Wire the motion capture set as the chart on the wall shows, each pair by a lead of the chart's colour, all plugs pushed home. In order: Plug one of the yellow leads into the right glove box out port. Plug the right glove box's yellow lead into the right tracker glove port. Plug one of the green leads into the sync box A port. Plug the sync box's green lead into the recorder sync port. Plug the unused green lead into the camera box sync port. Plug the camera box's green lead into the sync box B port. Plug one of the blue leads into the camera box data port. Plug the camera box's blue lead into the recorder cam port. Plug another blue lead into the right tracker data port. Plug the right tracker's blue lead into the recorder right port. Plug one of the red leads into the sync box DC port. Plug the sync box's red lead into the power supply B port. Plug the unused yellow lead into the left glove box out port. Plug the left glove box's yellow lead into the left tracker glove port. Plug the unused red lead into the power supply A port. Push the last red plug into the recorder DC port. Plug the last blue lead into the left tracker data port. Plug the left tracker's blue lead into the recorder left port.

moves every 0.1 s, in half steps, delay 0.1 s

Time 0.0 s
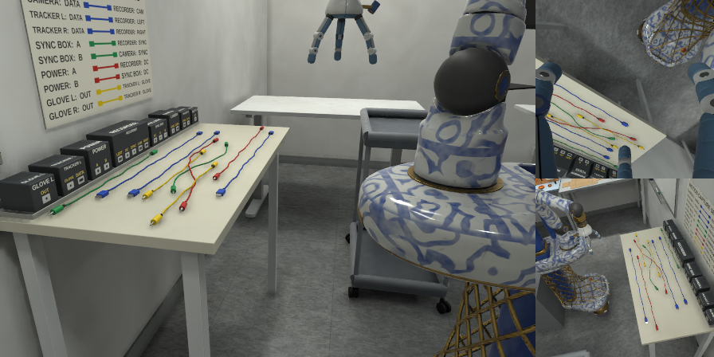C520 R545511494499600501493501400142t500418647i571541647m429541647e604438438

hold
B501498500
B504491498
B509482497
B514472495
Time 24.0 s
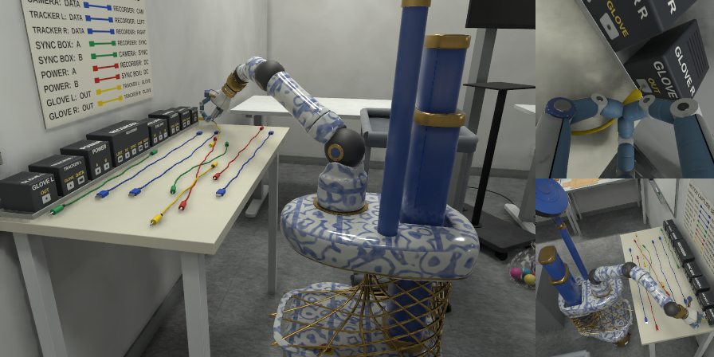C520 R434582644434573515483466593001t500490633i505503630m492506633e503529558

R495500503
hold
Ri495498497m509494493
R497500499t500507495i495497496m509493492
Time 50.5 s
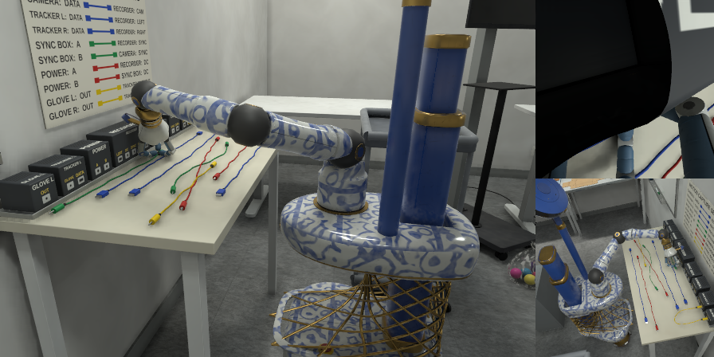C520 R415587538489580559578470555009t500489633i511506633m489507633e492547460

R501488502
R501480502i496498498
R500474500t500504498m505496497
R500468500i497499498m505495496
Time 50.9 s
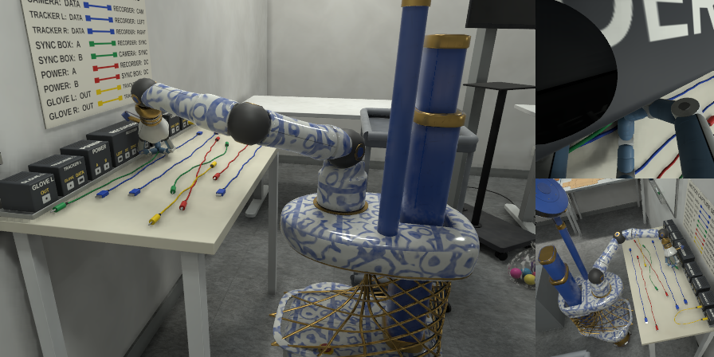C520 R415584538489580559578470555002t500490632i506503630m492506632e492545461

R500464500
R501474502t500504498
hold
hold
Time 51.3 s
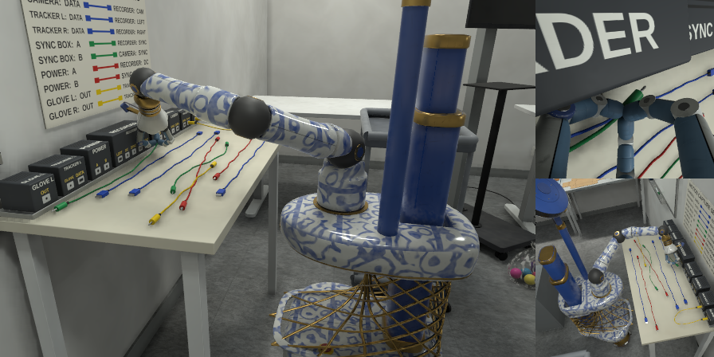C520 R415579538489580559578470555002t500490632i505503630m492506632e492542462

R500500500
hold
R505494504500492500500
R509486513501482502500
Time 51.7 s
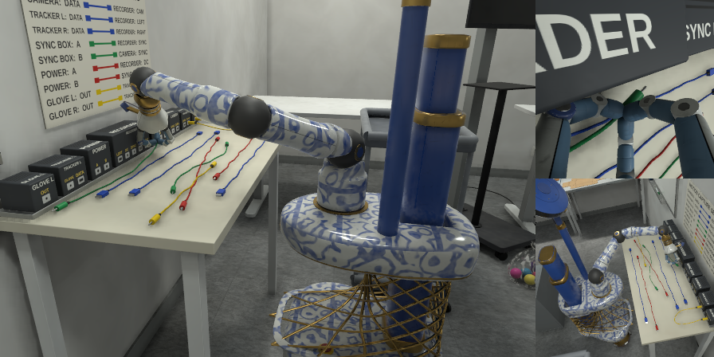C520 R415579538488580559577470556002t500490632i505503630m492506632e492542462

R515480519503474501500
R519478522503468501500
R520482523503464501500
R521486525501462502500e538448499
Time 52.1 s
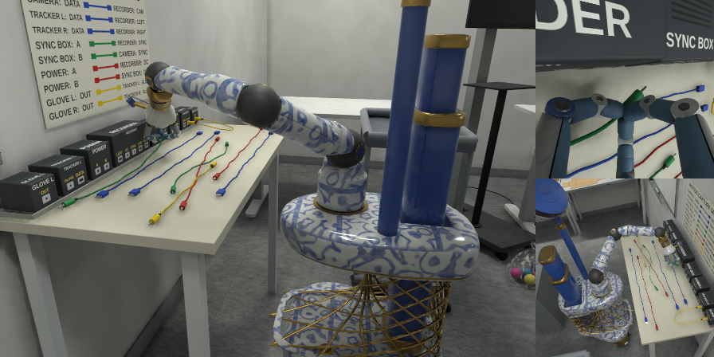C520 R418574543474579556563470572001t500490632i505503630m491506632e499533460

R521492525503462501500t500505497i496498498m506495495
R521494525503464501500
R522496524501464502500
R522498524501464502500i495497497m507495494
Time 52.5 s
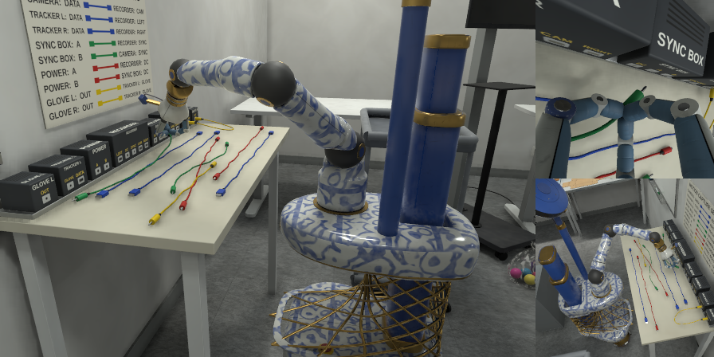C520 R421573547462578550545469584001t500491632i505503630m491506632e505524462

R523500526501462502500i496498498m507495495
R521502525501462502500i495497497
R522504527501462502500t500506496m508494494
R521504525501462502500t500507495i494496496m509494493
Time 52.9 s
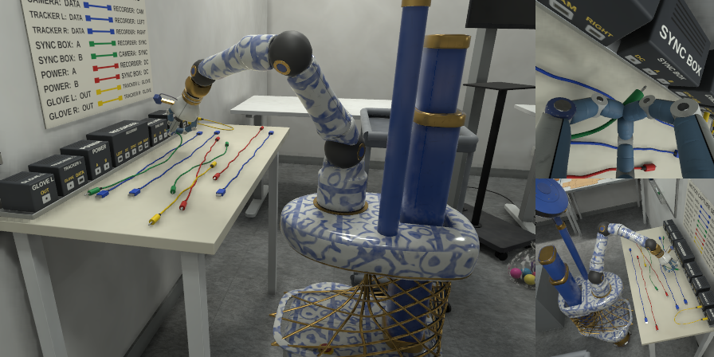C520 R426573552449577538521468592001t500491632i505503630m491506633e515509472

R521506525501462502500
R518510524501462502500
R516516525501464502500
R512520526500466504500
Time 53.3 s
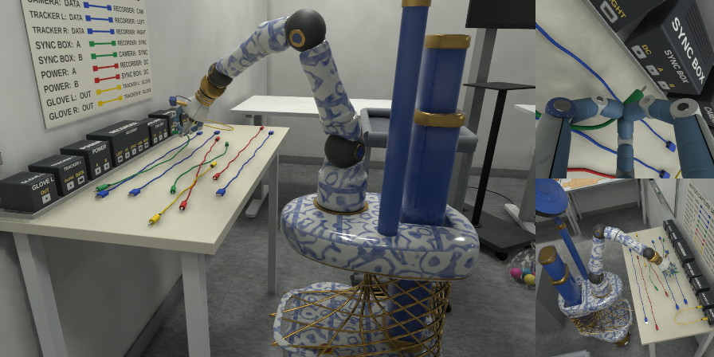C520 R430576558439576522494467594001t500491633i505503630m492506633e525495496

R509518520499472503500
R505512513501480502500
R503508505501488502500
hold
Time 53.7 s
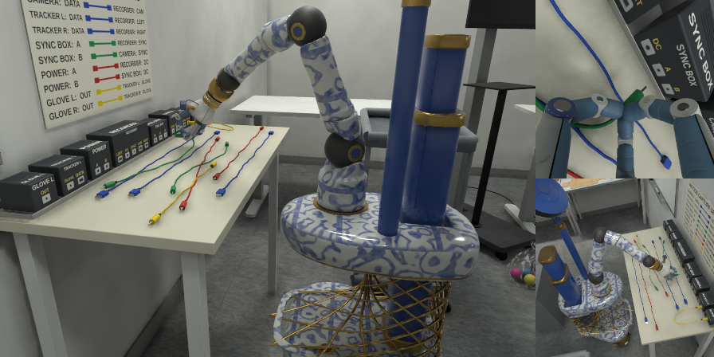C520 R431579560435575513481467592001t500491633i505503630m492506633e526494504

hold
hold
hold
hold
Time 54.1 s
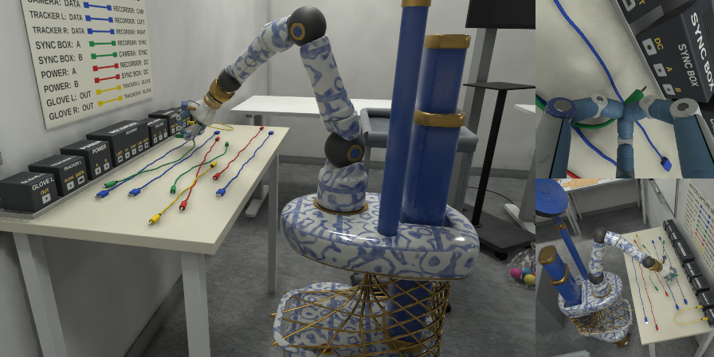C520 R431579561435575513480467592001t500491633i505503630m492506633e526494505

hold
hold
hold
hold
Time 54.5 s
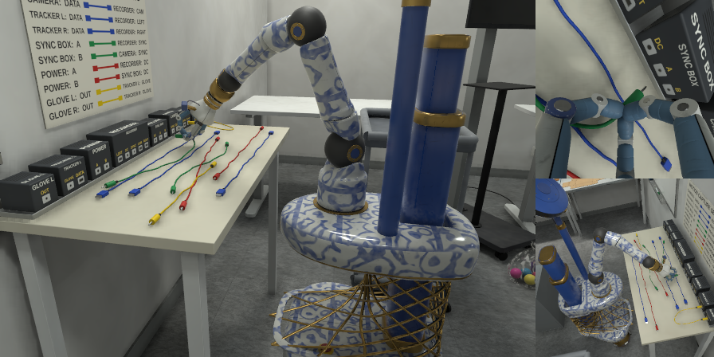C520 R431579561435575513480467592001t500491633i505503630m492506633e526494505

hold
hold
hold
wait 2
R489500504
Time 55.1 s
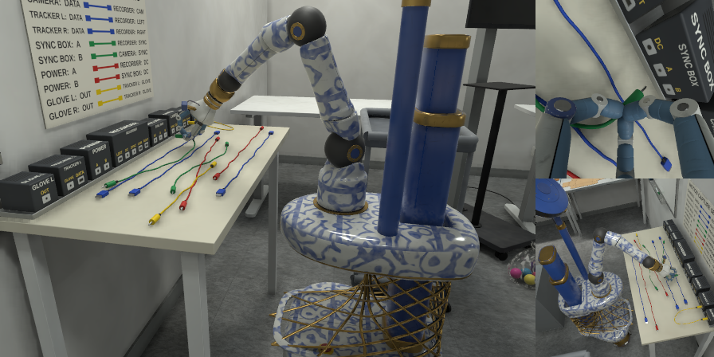C520 R431579561435575513480467592001t500491633i505503630m492506633e526494505

R474502507500498500500
R466504509500496500500
R467506511499496503500
R474504510
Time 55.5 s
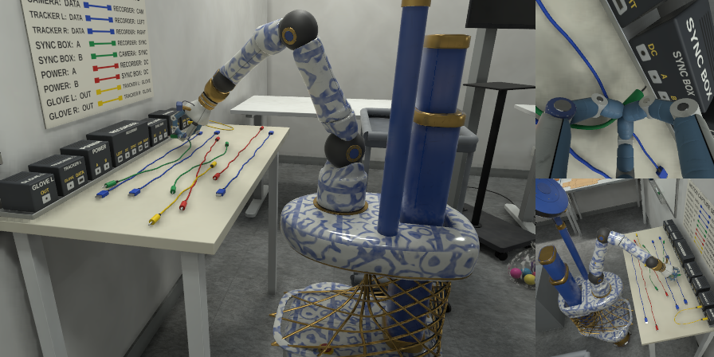C520 R425580562434575511478467592001t500491633i505503630m492506633e519497505

R477504508
R482504505
R485504506
R489504506
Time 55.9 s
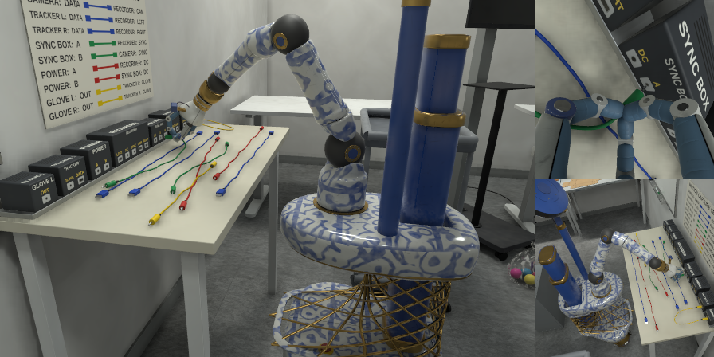C520 R421581564434574511478467592001t500491633i505503630m492506633e515499505

R491502505
R493500504
R495500503
R494500501501500502500
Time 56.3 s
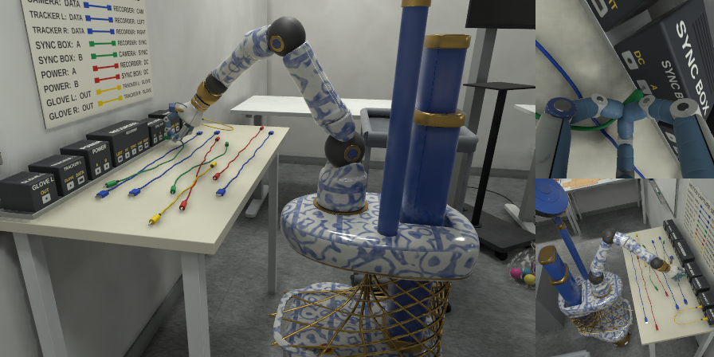C520 R419581564434574511478467592001t500491632i505503630m492506633e513500506

R491498500502500504500t500506496i495497497m508494494e494504497
R488498502503500505500t500507495i494496496m509494493
R485500501501500506500
R486500503
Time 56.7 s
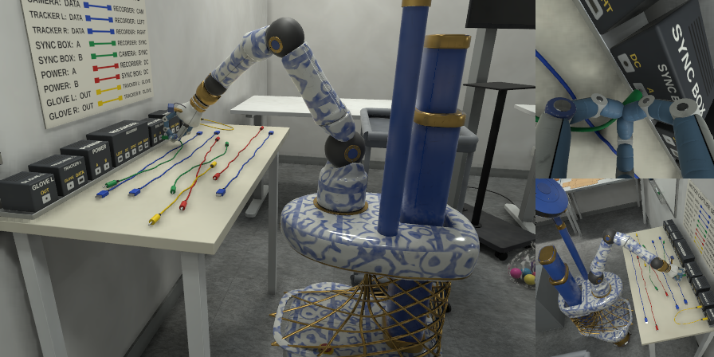C520 R418581565432573512479466591001t500490633i505503630m491505633e513501505

R483500502
R480500502
R482500501
R487500501
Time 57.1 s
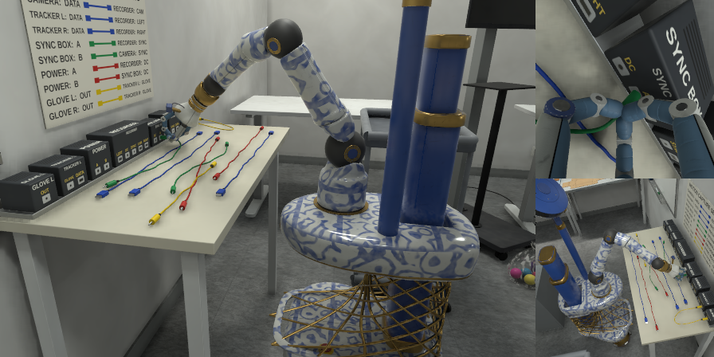C520 R416581565431572511479466592001t500489633i504502629m491505633e511501506

R489500501
R496500500
R500500500
R505500497
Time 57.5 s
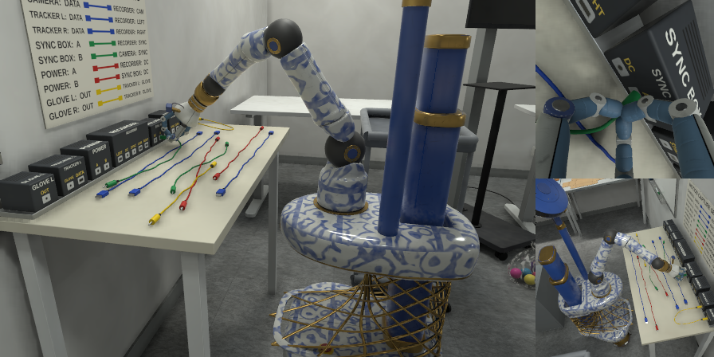C520 R416581565431572511479465592001t500489633i504502630m491504633e512501506

R510500497
R510500497
hold
hold
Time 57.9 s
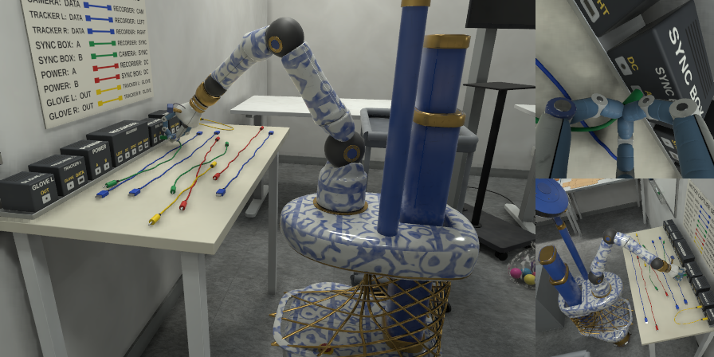C520 R417581565431572511479465592001t500491633i505503630m492506633e513500506

hold
Rt500506496i495497496m508494493
Rt500501498i500500499m503497496
Rt500496500i506504502m497501499
Rt500494500i509505502m495502500
Rm494503500
Rm496502501
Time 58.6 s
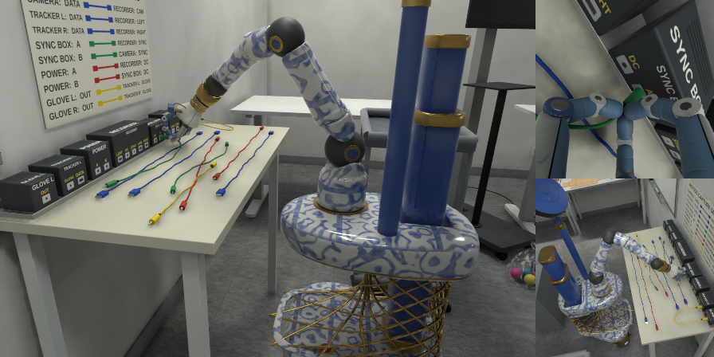C520 R418581565431572511479465592010t500486632i510506632m489507632e513500506

hold
hold
R500498500
R503496501
R511486499
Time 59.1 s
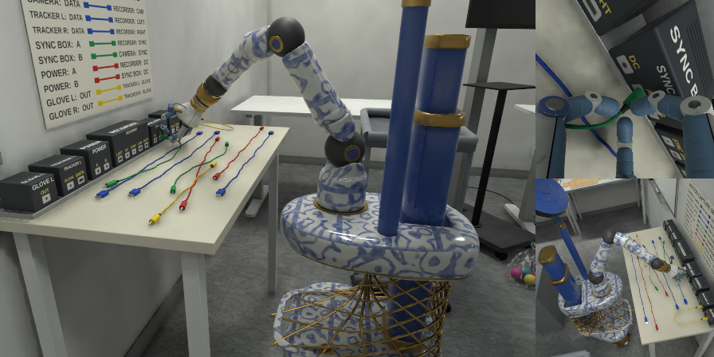C520 R418581565431572511479465592015t500485633i514508633m486508633e513500506

R520470496
R531460490500492500500
R539458483500480500500
R533466464499468498500
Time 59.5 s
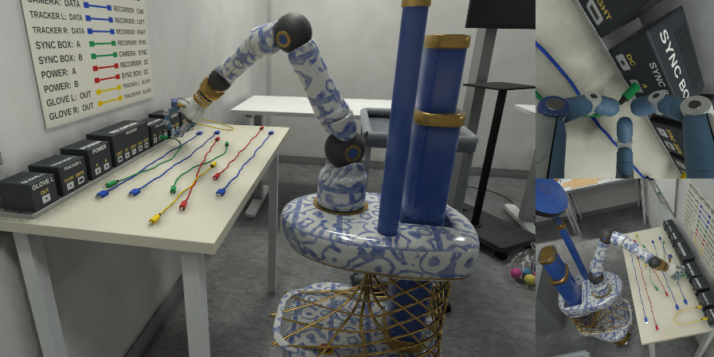C520 R421576563431571510478465591015t500485633i514508633m486508633e519497506

R513476436500464496500
R494488410501460493500
R483492398500460491500e500502484
R478494393501460493500e491504480
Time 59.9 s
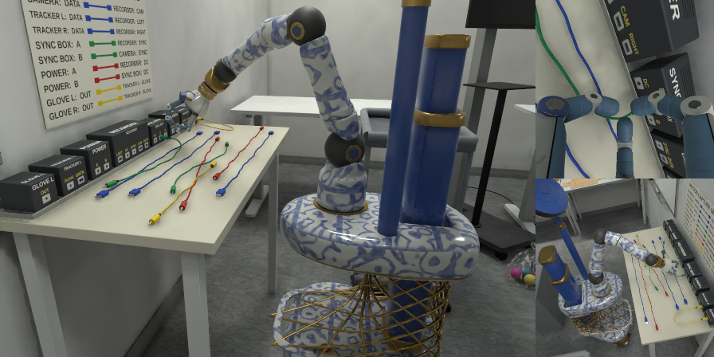C520 R424570548433574491452466581015t500485633i514508633m486508633e526494506

R474498391501462493500
R473498392501462493500
R471500393501462493500
R474500394503462494500
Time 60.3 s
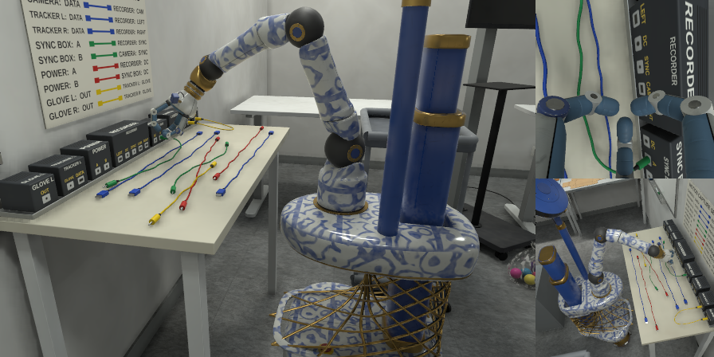C520 R420570528440577477433468567015t500485633i514508633m486508633e524495503

R473502392503462494500
R473502392502462495500
R473504392503462494500e460526469
R475508395504462495500e459528468
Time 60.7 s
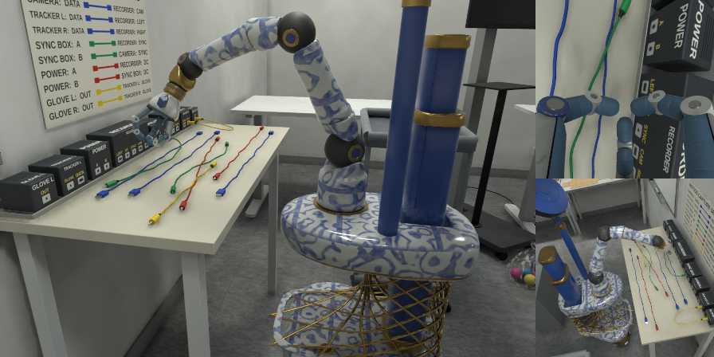C520 R415570505452580464416470546015t500485633i514508633m486508633e518498498

R476516397503464496500e457530471
R481522415503468496500e461528478
R487524434502474499500e470524482
R493518463500484500500
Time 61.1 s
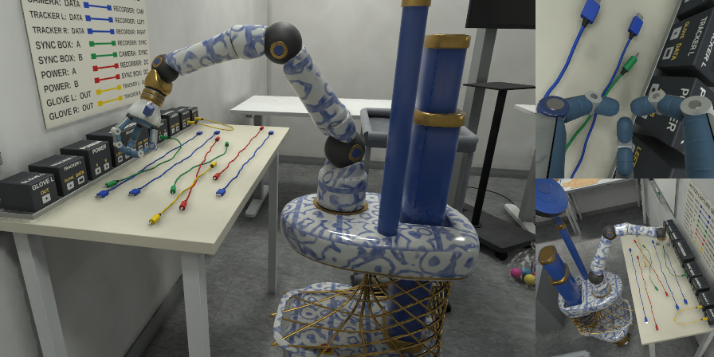C520 R410574484466583456406473522015t500485633i514508633m486508633e509504492

R498510483
hold
hold
hold
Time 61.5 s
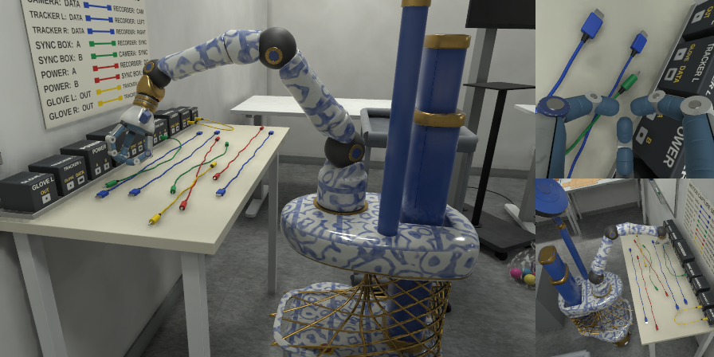C520 R409576478469583454405473515015t500485633i514508633m486508633e507506491

hold
hold
R499498503
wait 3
R486514474502504499500
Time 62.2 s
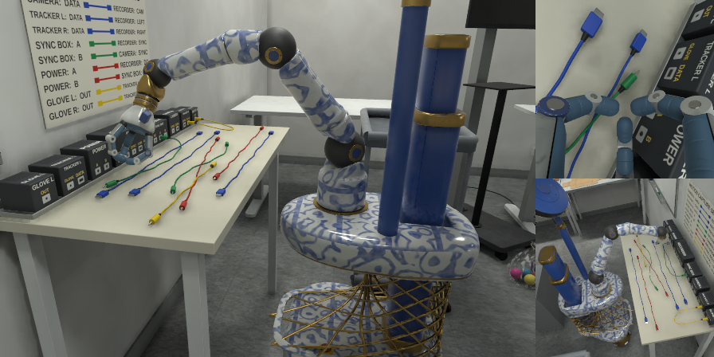C520 R409576479469583454405473515015t500485633i514508633m486508633e507506491

R472528454502508499500
R478538460500508500500
R492536486
R500530500
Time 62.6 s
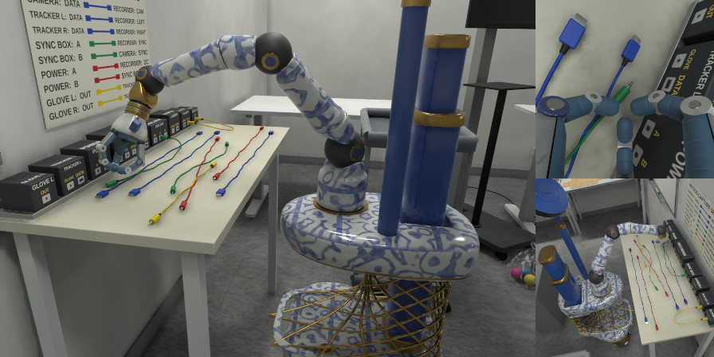C520 R406581472468584456405474519015t500485633i514508633m486508633e504509487

R501526502
R500516500
R500510500
hold
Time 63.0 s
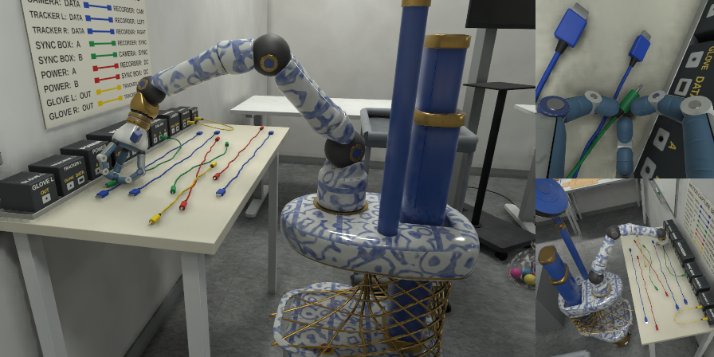C520 R406587472467583456406473519015t500485633i514508633m486508633e503510487

hold
hold
R500500500t500505500i496498500m504497500
R500502500
R500504500t500505500i496498500m505497500
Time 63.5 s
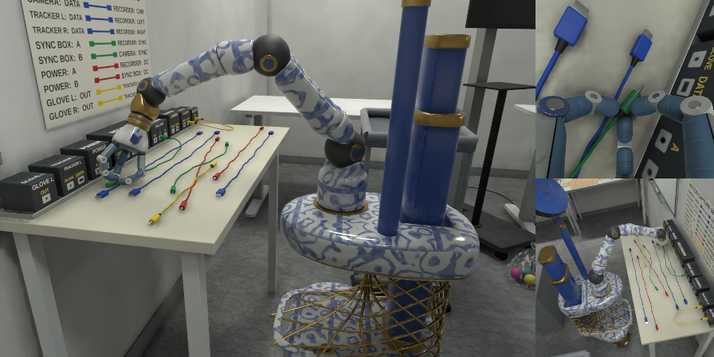C520 R406587472467583456406473519012t500487633i512507633m488507633e503510487

Rt500499500i499500500m505498500
Rt500502498i496498498m504498497
Rt500504498i494497497m505497496
Rt500504498
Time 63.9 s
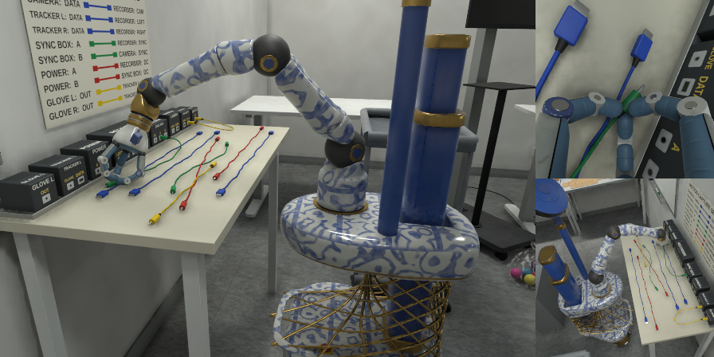C520 R406587472467583456406473519008t500488633i511506632m491506633e503510487

Rt500504498
R500496500m505496496
R500488500m505497496
R500480500t500504497i497498498m505496495
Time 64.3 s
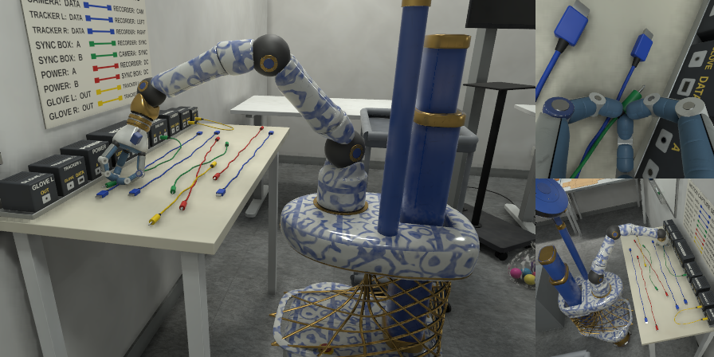C520 R406587472467583456406473519005t500489633i508505631m491506633e503510487

R500474500t500505497i497498498m506496495
R500468500t500505497i497498498
R500464500
R500474500
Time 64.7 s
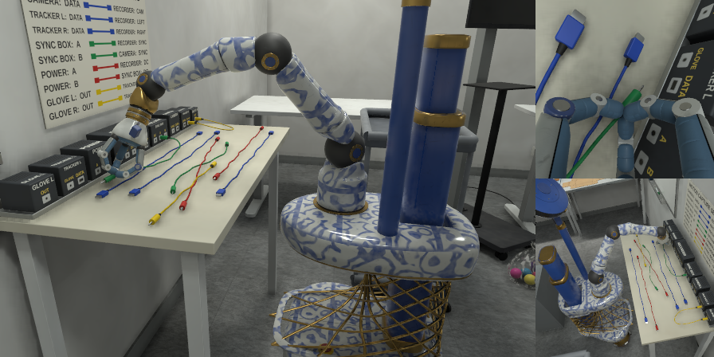C520 R406582472467583456406473519002t500490632i506504629m492506632e504509488

hold
hold
hold
R506490511500506500500
R510480522498516501500
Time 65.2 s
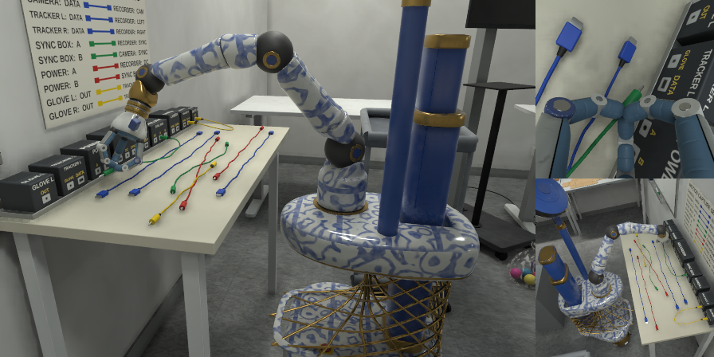C520 R406579472467583456406473519002t500490632i506504629m492506632e505508488

R516470533497526504500
R518466541497532504500e546470500
R522470545497534504500t500505497m506495495
R523480547497536504500
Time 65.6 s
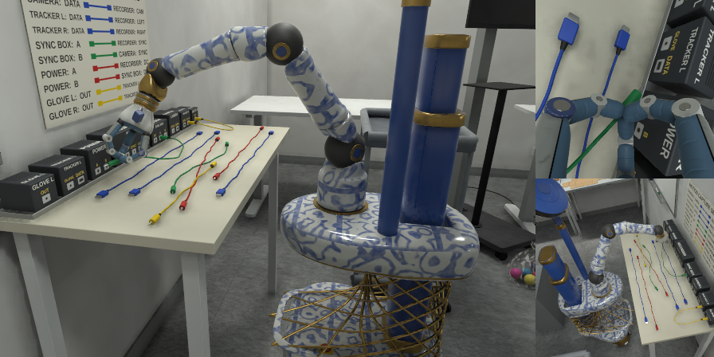C520 R408573480457582462412472538002t500490632i506503629m492506632e515502489

R523488547497536504500i497498498m507494494
R523492547497536504500t500506496i496497497m508494493
R523494547497536504500t500507496i495497497m509493493
R522498545499538503500
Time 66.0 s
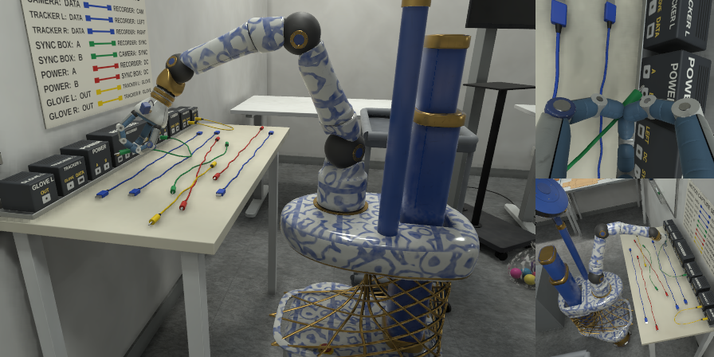C520 R412570489447580471423470557001t500490632i505503629m492506632e522497491

R522500545500538504500
R523502547500536504500
R523504547500536504500
R521508546500536504500m508493494e527494492
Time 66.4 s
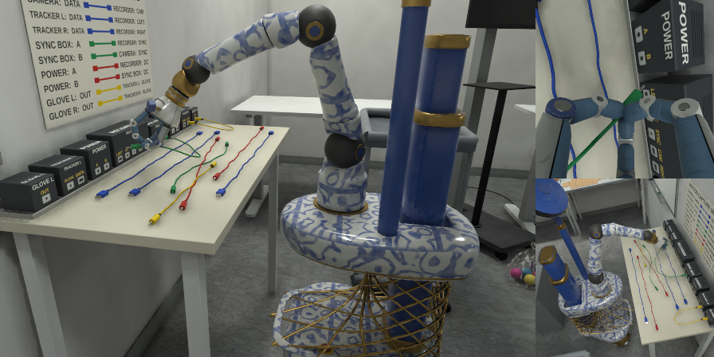C520 R417570499439577485442469575001t500491632i505503630m492506633e531494493

R520512544500536504500m509493493
R518518545502538504500
R514526547502536504500t500507495
R510532543502532504500
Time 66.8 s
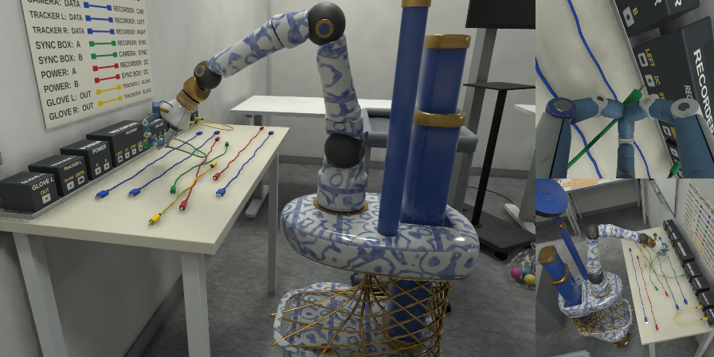C520 R421572509434575501465468588001t500491633i505503630m492506633e536493491

R506530536502526504500t500506496i496497498m508494494
R504522523501520502500i497498498m507494494
R503514514t500505497m507494495
R500504504500504500500i497498498
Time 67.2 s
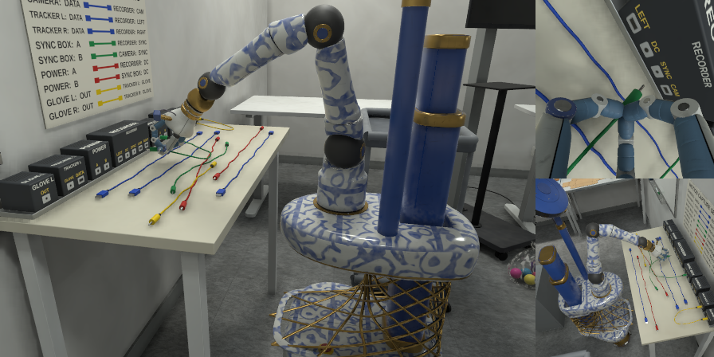C520 R423578517434573515484467593001t500491633i505503630m492506633e533495485

hold
hold
R500500500
hold
R492502502
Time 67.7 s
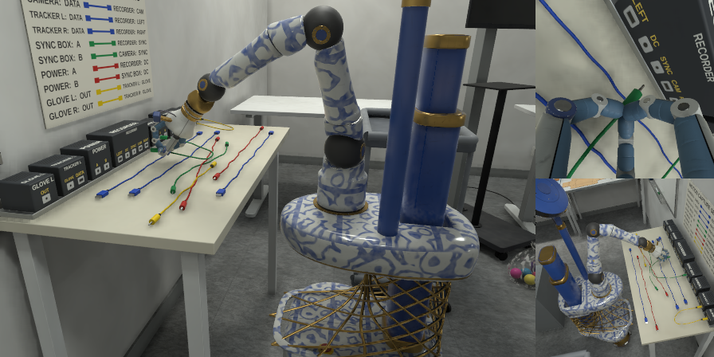C520 R423578517434573516485467593001t500491633i505503630m492506633e533495485

R481502506501500502500
R471504509
R466504509501500502500
R468504508
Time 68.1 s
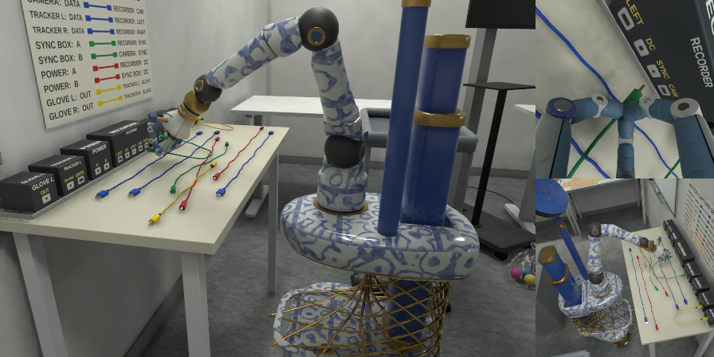C520 R419579518434573516485466593001t500491633i505503630m492506633e530496485

R474504507
R481504506
R483502507
R488504507
